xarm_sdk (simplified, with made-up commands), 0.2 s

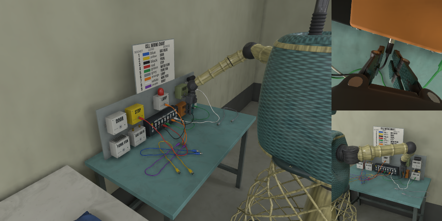R 833 -411 57, 11 1 -99, 0 -100 -1, 23. Base. Camera -26 971 775, 58 -71 -40, -79 -61 -3
arm.set_servo_cartesian([833.3, -410.9, 56.8, -179.7, -6.1, 0.0])
arm.set_gripper_position(174)
base.move(0.0, 0.0, 0.0)

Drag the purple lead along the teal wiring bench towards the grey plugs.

arm.set_servo_cartesian([832.1, -411.1, 65.1, -179.7, -6.1, 0.0])
base.move(0.1, 0.0, 0.0)
